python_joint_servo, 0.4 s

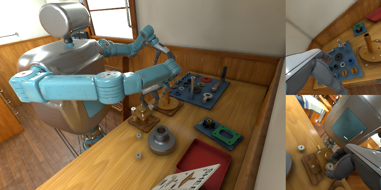R joints 97 -6 -95 53 -57 104 61, 437 26 947, 1 0 -100, -100 0 -1, 31, tips 15 24 124, 24 70 125, 6 70 125. L joints 35 66 -1 130 64 -95 37, 441 356 1041, 0 0 -100, -100 0 0, 96, tips 15 12 123, 21 -106 124, 4 -106 125. Torso joints 278. Base. Camera 630 -548 1397, -31 78 -54, 95 31 -9
right.servo_j([1.696, -0.101, -1.661, 0.923, -0.988, 1.811, 1.072])
right.gripper.move(0.031)
right.move_thumb(0.015, 0.024, 0.124)
right.move_index(0.024, 0.070, 0.125)
right.move_middle(0.006, 0.070, 0.125)
left.servo_j([0.617, 1.160, -0.024, 2.264, 1.123, -1.666, 0.638])
left.gripper.move(0.096)
left.move_thumb(0.015, 0.012, 0.123)
left.move_index(0.021, -0.106, 0.124)
left.move_middle(0.004, -0.106, 0.125)
torso.move(0.278)
base.move(0.000, 0.000, 0.000)

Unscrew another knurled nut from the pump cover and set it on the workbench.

right.servo_j([1.689, 0.233, -1.648, 1.372, -0.975, 1.243, 1.869])
right.gripper.move(0.023)
right.move_thumb(0.015, 0.028, 0.124)
right.move_index(0.024, 0.065, 0.125)
right.move_middle(0.006, 0.065, 0.125)
left.servo_j([0.615, 1.160, -0.022, 2.263, 1.124, -1.665, 0.637])
